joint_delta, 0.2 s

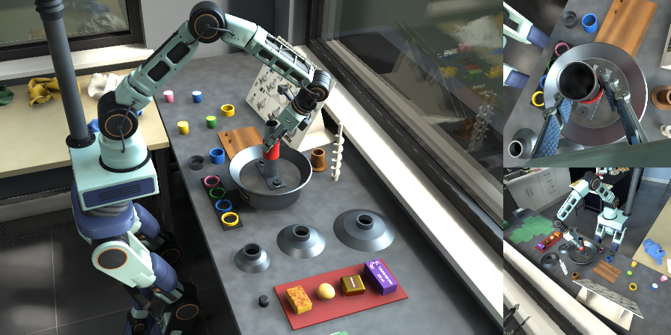R joints 7 41 -13 87 26 80 25, 484 -38 969, -30 40 -86, 81 59 -1, 51. Torso joints 371. Base. Camera -76 -1336 1971, 28 74 -62, 94 -35 0

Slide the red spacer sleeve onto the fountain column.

R505542508516510443479491 B500500500
